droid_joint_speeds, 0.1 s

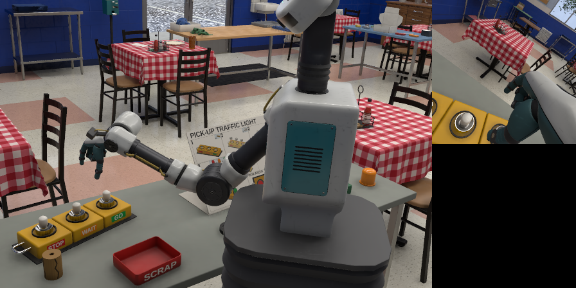R joints 33 3 82 -16 -70 36, 638 -298 213, 26 5 -97, 81 -56 19, 50, tips 15 2 124, 15 91 125, 7 44 74, -10 40 66, -21 39 59. Torso joints 450. Base. Camera 20 985 854, 16 -92 -37, -98 -18 4

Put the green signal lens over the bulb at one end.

[-0.45, 0.34, 0.91, 0.12, 0.18, 0.44, 0.48, 0.000, 0.000, 0.000, 0.000, 0.000, 0.000, 0.000, 0.000, 0.000, 0.000, 0.000, 0.000, 0.000, 0.000, 0.000, 0.000, 0.000, 0.000, 0.00]
